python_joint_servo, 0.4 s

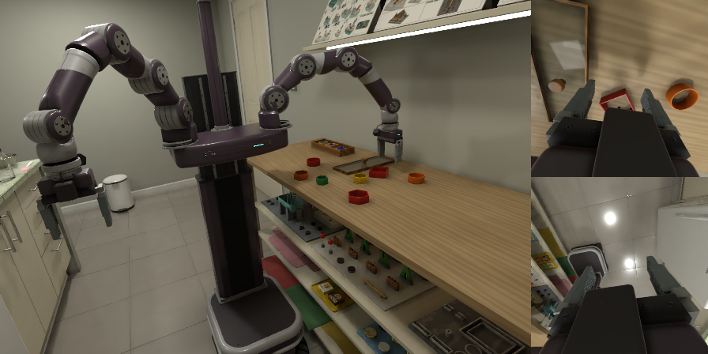R joints 38 39 8 86 0 47 -38, 426 -469 189, 0 0 -100, 0 -100 0, 94. L joints 75 49 24 68 -2 35 18, 185 660 67, -1 5 -100, 100 1 -1, 84. Torso joints 794. Base. Camera 1149 -304 478, -88 34 -33, 39 91 -10
right.servo_j([0.657, 0.682, 0.142, 1.502, 0.000, 0.817, -0.656])
right.gripper.move(0.094)
left.servo_j([1.302, 0.858, 0.426, 1.194, -0.042, 0.616, 0.318])
left.gripper.move(0.084)
torso.move(0.794)
base.move(0.000, 0.000, 0.000)

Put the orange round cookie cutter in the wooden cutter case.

left.servo_j([1.107, 1.032, 0.307, 0.992, -0.003, 0.802, 0.480])
